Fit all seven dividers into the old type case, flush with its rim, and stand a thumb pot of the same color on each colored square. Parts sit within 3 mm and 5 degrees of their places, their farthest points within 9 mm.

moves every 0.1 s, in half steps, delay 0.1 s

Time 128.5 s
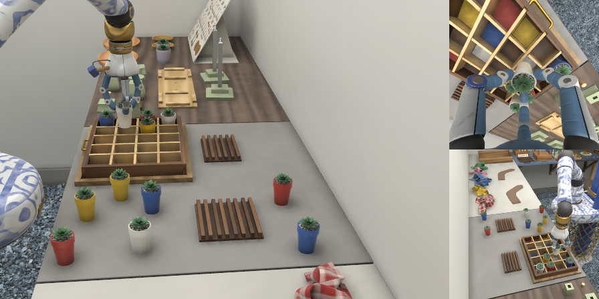C526 R435629578500600499465501594039t500472646i523513646m476514646e418531505

R500510506
R500504500
hold
hold
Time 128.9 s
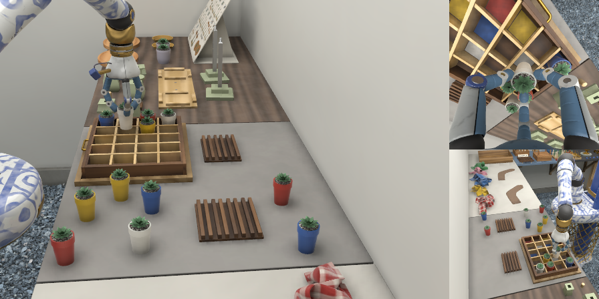C526 R435631580500600500465500594039t500472646i523513646m476514646e418534508

R500512500
R500528500
R500542500
R500546500m509494497
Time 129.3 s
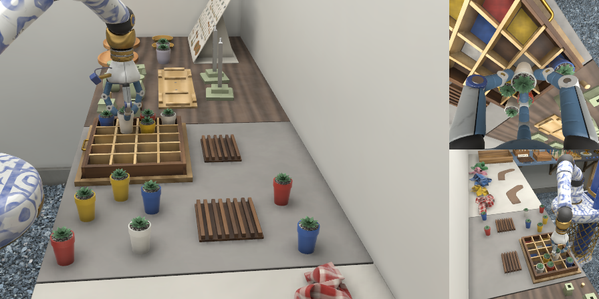C526 R435635580500600500465500594039t500472646i523513646m476514646e419535509

R500536500
R500524500
R499510498
hold
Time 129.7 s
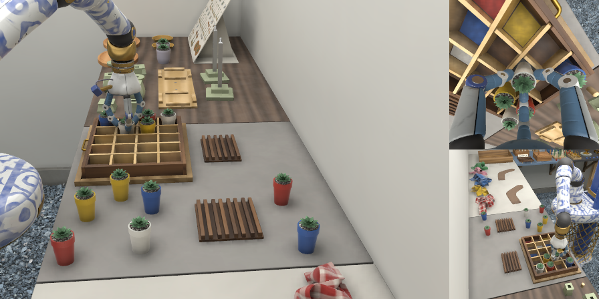C526 R435642581500600500465500594039t500472646i523513646m476513646e420539511

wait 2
R500502500t500504499i495497499m505497499
R500504500t500499500i499500500m501500500
Ri501500500m499500500
Rt500498500i501501500m498501500
R500498500t500498500i502501500m498501500
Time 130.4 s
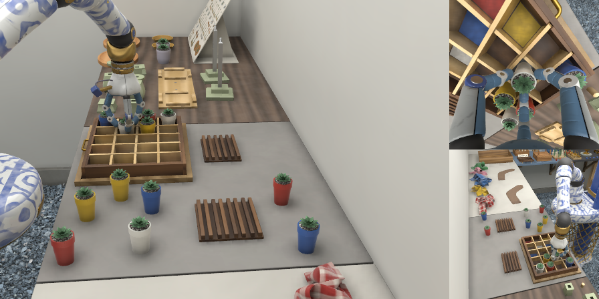C526 R435642581500600500465500594041t500471646i524514646m475514647e420539511

R500486500t500497500i502501500m498501500e506496493
R501468497t500499500
R508454493t500499500i503502500m498501500
R524450474502502499500
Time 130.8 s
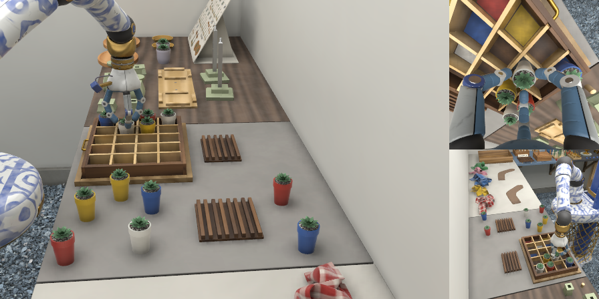C526 R436638580500600500465500594046t500468646i526515646m473515647e421538510

R547456450501504497500t500499500m499501500
R568468427499506498500m499501500
R579478416499508498500
R583486410501510497500
